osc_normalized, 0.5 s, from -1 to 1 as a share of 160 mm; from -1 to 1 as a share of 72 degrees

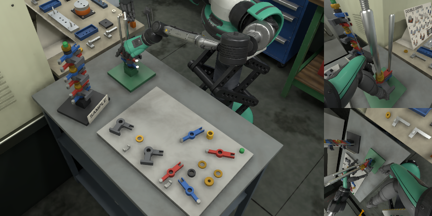R 404 -236 247, -2 99 -17, 40 -15 -90, 96, tips 15 -12 123, 21 106 124, 4 106 125, -13 107 122, -28 104 102. L 504 -88 147, -2 -49 -87, -99 10 -3, 69, tips 15 10 123, 15 -104 124, 7 -43 74, -10 -41 64, -21 -39 59. Base. Camera 918 925 1079, -31 -55 -77, -86 50 -1

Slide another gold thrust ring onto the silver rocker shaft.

[0.000, 0.000, 0.000, 0.000, 0.000, 0.000, -1.00, 0.000, 0.000, 0.000, 0.000, 0.000, 0.000, 0.000, 0.000, 0.000, 0.000, 0.000, 0.000, 0.000, 0.000, 0.000, 0.023, 0.415, 0.216, 0.000, -0.001, 0.008, 0.34, 0.008, -0.129, -0.108, 0.007, 0.124, -0.111, 0.000, 0.000, 0.000, 0.000, 0.000, 0.000, 0.000, 0.000, 0.000, 0.000, 0.000, 0.000]
